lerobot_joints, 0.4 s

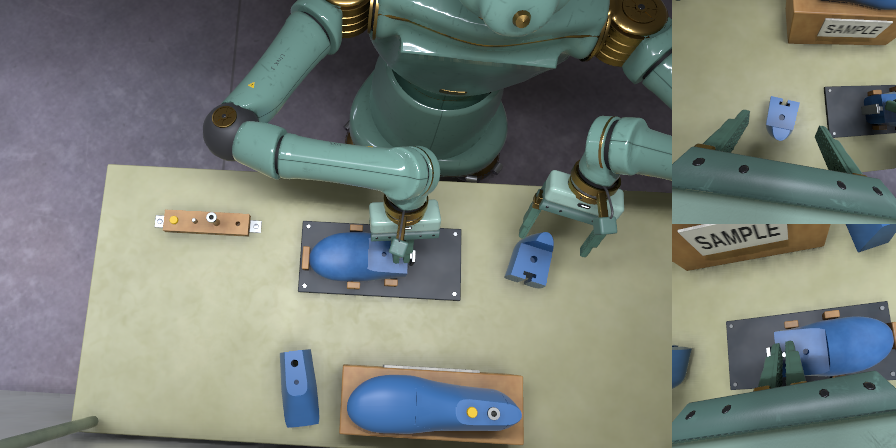R joints 118 34 -81 118 -142 112 37, 572 -94 77, 44 8 -89, 17 -99 0, 7. L joints 119 44 -66 128 -141 126 26, 527 150 143, 48 -9 -87, -20 -98 -1, 92. Torso joints 107. Base. Camera 747 -176 1114, -20 -3 -98, -12 99 -1
{"right_j1.pos": 118.1, "right_j2.pos": 33.6, "right_j3.pos": -80.7, "right_j4.pos": 118.0, "right_j5.pos": -141.9, "right_j6.pos": 111.6, "right_j7.pos": 37.4, "right_grip.pos": 6, "left_j1.pos": 119.1, "left_j2.pos": 43.6, "left_j3.pos": -66.5, "left_j4.pos": 128.2, "left_j5.pos": -141.5, "left_j6.pos": 125.8, "left_j7.pos": 25.8, "left_grip.pos": 84, "t1.pos": 106.7, "forward.pos": 0.0, "left.pos": 0.0, "turn_left.pos": 0.0}

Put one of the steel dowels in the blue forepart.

{"right_j1.pos": 118.0, "right_j2.pos": 33.6, "right_j3.pos": -80.8, "right_j4.pos": 117.9, "right_j5.pos": -142.0, "right_j6.pos": 111.4, "right_j7.pos": 37.4, "right_grip.pos": 20, "left_j1.pos": 119.1, "left_j2.pos": 43.6, "left_j3.pos": -66.5, "left_j4.pos": 128.2, "left_j5.pos": -141.5, "left_j6.pos": 125.8, "left_j7.pos": 25.8, "left_grip.pos": 84, "t1.pos": 106.7, "forward.pos": 0.0, "left.pos": 0.0, "turn_left.pos": 0.0}
